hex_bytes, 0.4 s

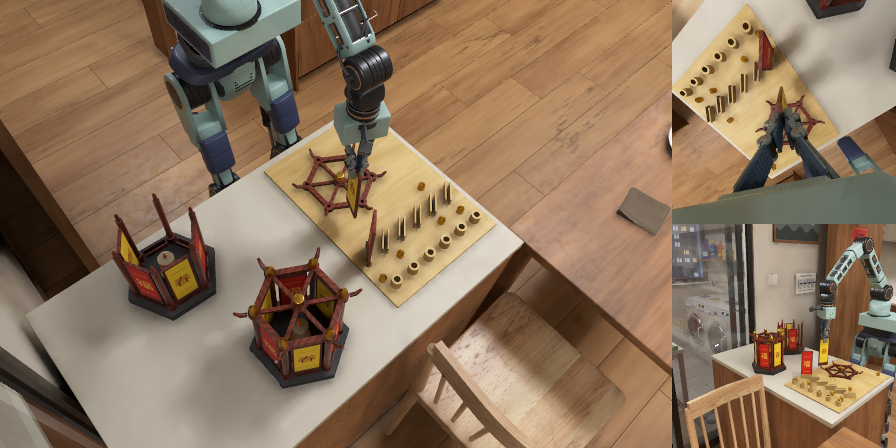R 85 969 736, 0 100 -1, -95 0 -31, 6. Base. Camera 1190, 4 85 52, 100 -4 0

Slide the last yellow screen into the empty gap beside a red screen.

6C6C7F7E0803805552FFF800800800
